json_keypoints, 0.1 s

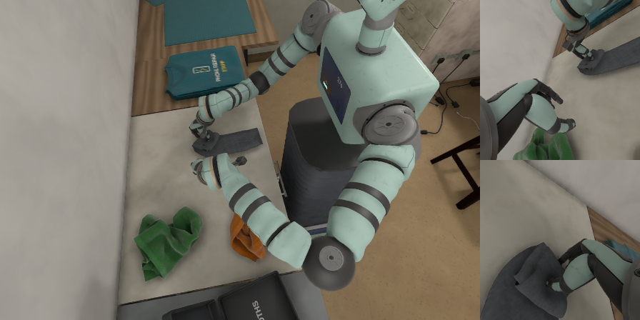R 513 -102 847, -16 12 -98, 78 -60 -20, 17, tips 12 18 104, 13 57 104, 5 36 60. L 506 134 961, 0 -1 -100, -64 77 -1, 22, tips 13 -15 104, 13 -64 105, 6 -36 62. Base. Camera 426 501 1648, -4 -51 -86, -98 17 -5
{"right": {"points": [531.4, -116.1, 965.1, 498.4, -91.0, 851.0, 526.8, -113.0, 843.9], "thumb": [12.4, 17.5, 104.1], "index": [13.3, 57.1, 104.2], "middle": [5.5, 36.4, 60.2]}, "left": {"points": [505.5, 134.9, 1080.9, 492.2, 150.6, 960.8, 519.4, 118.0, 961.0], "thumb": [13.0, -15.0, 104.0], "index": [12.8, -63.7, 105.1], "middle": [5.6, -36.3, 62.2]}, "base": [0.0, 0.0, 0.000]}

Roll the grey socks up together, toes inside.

{"right": {"points": [530.5, -115.9, 962.4, 496.2, -89.6, 848.8, 525.8, -112.4, 841.0], "thumb": [12.9, 17.1, 104.2], "index": [12.7, 57.9, 105.4], "middle": [5.5, 36.4, 62.8]}, "left": {"points": [505.9, 134.6, 1080.8, 492.7, 150.3, 960.8, 519.7, 117.9, 960.9], "thumb": [13.2, -15.0, 104.1], "index": [13.0, -63.7, 105.0], "middle": [4.8, -36.2, 61.7]}, "base": [-0.1, 0.0, 0.000]}
